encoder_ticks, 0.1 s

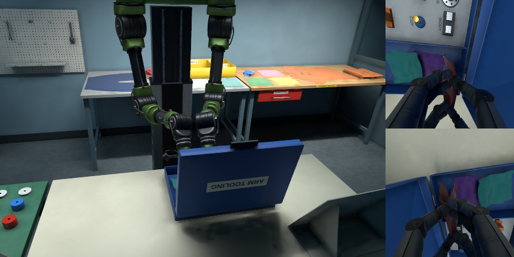R joints -20 14 90 -14 -62 -154, 609 -49 157, 7 7 -100, -100 5 -7, 0, tips 0 -8 145, 12 3 145, -12 4 147. L joints -22 15 89 -15 -62 -155, 608 32 157, 7 -5 -100, 100 1 7, 0, tips 0 8 145, 12 -4 147, -12 -3 146. Torso joints 743. Base. Camera 1543 -258 864, -87 21 -44, 22 97 3
1820,2206,3072,1885,1342,294,0,0,-8,145,12,3,145,-12,4,147,1797,2215,3061,1877,1346,290,0,0,8,145,12,-4,147,-12,-3,146,743,0,0,2048

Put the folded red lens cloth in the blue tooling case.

1827,2225,3034,1885,1362,293,0,0,22,125,12,-16,133,-12,-22,131,1805,2234,3022,1879,1366,287,0,0,-23,125,12,21,132,-12,19,132,743,0,0,2048
